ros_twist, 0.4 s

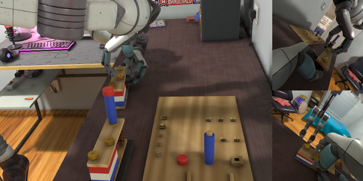R 581 95 124, -1 2 -100, -100 5 1, 33, tips 21 31 154, 34 85 155, 9 85 155. L 581 199 44, -69 -61 -38, -67 74 1, 38, tips 21 -28 153, 29 -85 154, 5 -88 154. Base. Camera 666 -1069 634, -2 89 -46, 100 -2 -10

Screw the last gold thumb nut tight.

right_twist: {linear: {x: 0.000, y: 0.001, z: -0.012}, angular: {x: 0.02, y: 0.00, z: 1.25}}
right_gripper: {position: 0.033}
right_thumb: {thumb_x: 0.000, thumb_y: 0.000, thumb_z: 0.000}
right_index: {index_x: 0.000, index_y: 0.000, index_z: 0.000}
right_middle: {middle_x: 0.000, middle_y: 0.000, middle_z: 0.000}
left_twist: {linear: {x: 0.000, y: 0.000, z: 0.000}, angular: {x: 0.00, y: 0.00, z: 0.00}}
left_gripper: {position: 0.023}
left_thumb: {thumb_x: 0.000, thumb_y: 0.000, thumb_z: 0.000}
left_index: {index_x: 0.000, index_y: 0.000, index_z: 0.000}
left_middle: {middle_x: 0.000, middle_y: 0.000, middle_z: 0.000}
cmd_vel: {linear: {x: 0.000, y: 0.000}, angular: {z: 0.000}}
